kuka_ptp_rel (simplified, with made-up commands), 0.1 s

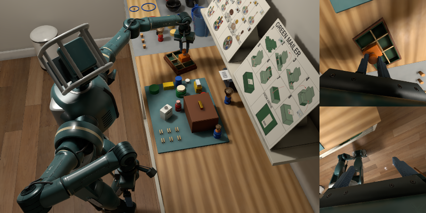R joints 35 113 -11 129 -59 97 -148, 259 -373 1119, 0 0 -100, 0 -100 0, 110. L joints 99 68 -109 49 -81 84 53, 455 634 953, 0 0 -100, -96 28 0, 25. Torso joints 399. Base. Camera 430 -1031 2242, -6 68 -73, 100 4 -4

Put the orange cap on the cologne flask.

R: PTP_REL {A1 0.08, A2 0.02, A3 -0.06, A4 0.02, A5 0.01, A6 0.00, A7 -0.01}
L: PTP_REL {A1 -0.03, A2 0.10, A3 0.01, A4 0.12, A5 -0.02, A6 -0.06, A7 0.02}
L: GRIP(0.4)
